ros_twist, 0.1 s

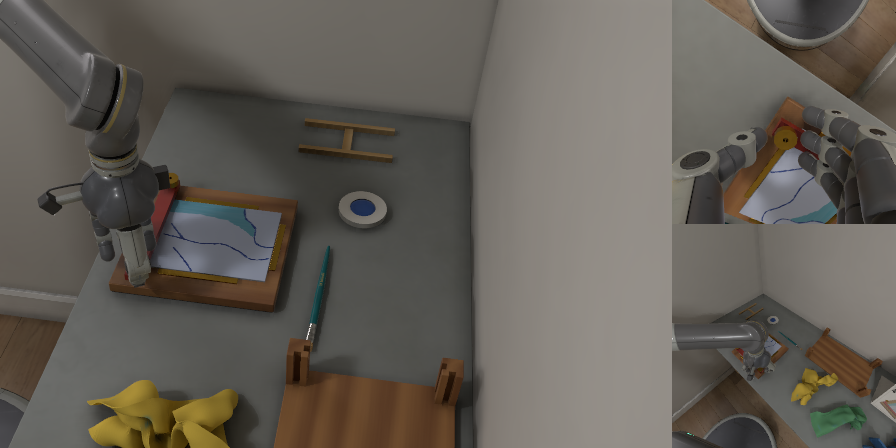R 478 -43 65, 0 0 -100, -9 100 0, 38, tips 0 -31 176, 30 29 178, 0 30 178, -30 29 178. Base. Camera 474 -864 905, 26 67 -69, 95 -30 6

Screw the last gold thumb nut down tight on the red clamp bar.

twist: {linear: {x: 0.007, y: -0.005, z: -0.001}, angular: {x: -0.01, y: 0.04, z: 2.08}}
gripper: {position: 0.038}
thumb: {thumb_x: 0.000, thumb_y: 0.000, thumb_z: 0.000}
index: {index_x: 0.000, index_y: 0.000, index_z: 0.000}
middle: {middle_x: 0.000, middle_y: 0.000, middle_z: 0.000}
ring: {ring_x: 0.000, ring_y: 0.000, ring_z: 0.000}
cmd_vel: {linear: {x: 0.000, y: 0.000}, angular: {z: 0.00}}
